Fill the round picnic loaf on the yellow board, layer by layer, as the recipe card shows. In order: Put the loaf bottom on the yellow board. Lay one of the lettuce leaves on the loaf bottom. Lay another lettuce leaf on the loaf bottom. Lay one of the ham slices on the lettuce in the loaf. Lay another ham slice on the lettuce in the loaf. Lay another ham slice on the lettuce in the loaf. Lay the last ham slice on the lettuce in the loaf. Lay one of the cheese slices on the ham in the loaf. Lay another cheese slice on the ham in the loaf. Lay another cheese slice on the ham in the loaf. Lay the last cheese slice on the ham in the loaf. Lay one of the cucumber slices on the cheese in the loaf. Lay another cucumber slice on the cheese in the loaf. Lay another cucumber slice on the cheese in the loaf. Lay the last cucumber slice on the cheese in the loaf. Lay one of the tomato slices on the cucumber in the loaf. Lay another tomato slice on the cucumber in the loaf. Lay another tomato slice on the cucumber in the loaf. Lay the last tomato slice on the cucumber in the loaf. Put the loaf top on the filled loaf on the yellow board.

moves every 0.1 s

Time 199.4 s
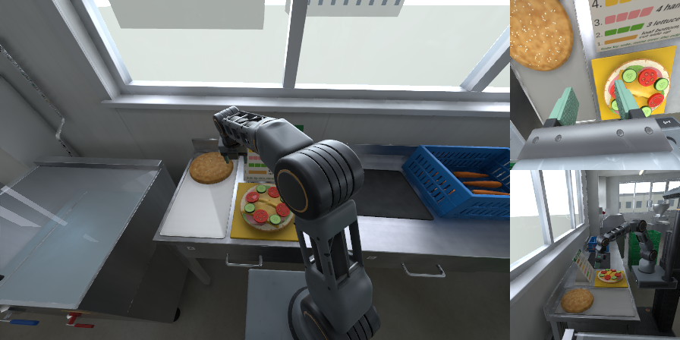C546 R481617375503597524600496504055e523551292

R485499518509461495460
R484500517509461494462
R482500519509461493500
R480499521510462493500
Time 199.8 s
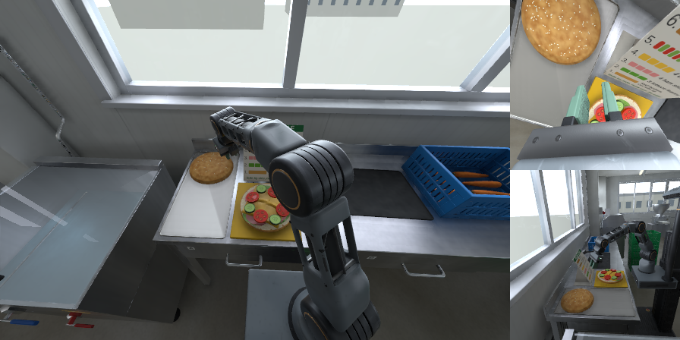C546 R473617383493593536580484558019e521553295

R478499524511462491500
R476499526512463490500
R472499530514463489500
R471499532515464488500
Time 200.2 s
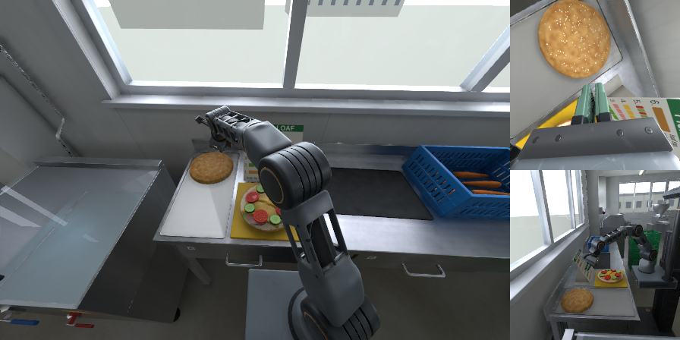C546 R463617395483587545532462586006e516559301

R470499532515465488500
R469499532516465488500
R471499530515468489500
R475499526513472490500
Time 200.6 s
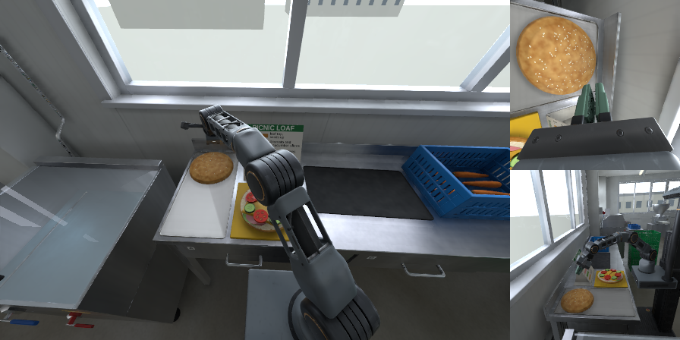C546 R449616408472580553479442578006e509572311

R483500519509480493500
R489500512506487496500
R495499505503493499500
R499499501501498500500
